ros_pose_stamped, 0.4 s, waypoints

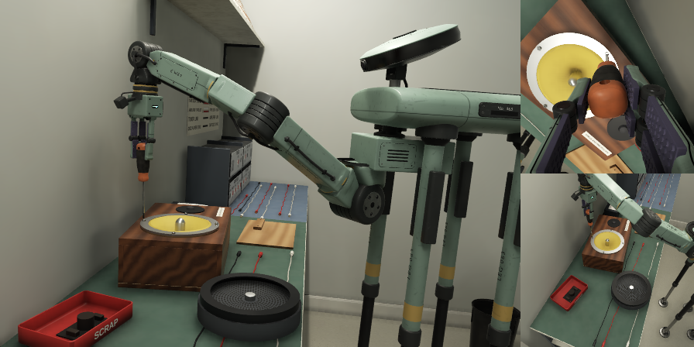R 793 -61 321, 0 0 -100, 70 -71 0, 31. Base. Camera 615 1114 462, -11 -98 -15, -99 10 7
pose: {position: {x: 0.7934, y: -0.0610, z: 0.3212}, orientation: {x: -0.926, y: -0.378, z: -0.002, w: 0.000}}
gripper: {position: 0.0312}
base: {forward: 0.0000, left: 0.0000, turn_left: 0.000}

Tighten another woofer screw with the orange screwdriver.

pose: {position: {x: 0.7909, y: -0.0592, z: 0.3129}, orientation: {x: -0.822, y: -0.569, z: 0.000, w: 0.002}}
gripper: {position: 0.0000}
